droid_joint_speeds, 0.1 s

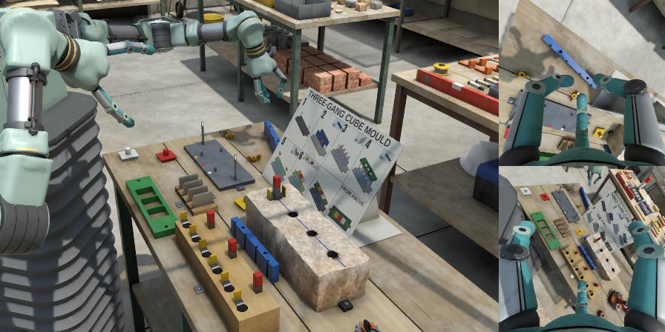R joints 69 35 -19 136 -114 110 -107, 358 -68 466, 19 79 -58, 97 -23 2, 142, tips 0 -82 147, 71 41 147, -71 41 147. L joints 46 68 -33 75 -147 101 -21, 507 627 185, 27 15 -95, 94 20 29, 32, tips 0 28 145, 19 -11 145, -19 -11 145. Torso joints 455. Base. Camera 833 -959 831, -21 85 -49, 97 24 0

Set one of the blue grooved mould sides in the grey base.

[0.01, 0.00, 0.01, 0.00, 0.01, 0.00, 0.00, 0.00, 0.000, 0.000, 0.000, 0.000, 0.000, 0.000, 0.000, 0.000, 0.000, 0.01, -0.25, -0.25, -0.63, 0.24, -0.46, 0.25, 0.73, 0.000, 0.056, 0.028, 0.086, -0.050, 0.040, -0.086, -0.050, 0.040, -0.002, 0.000, 0.000, 0.00]
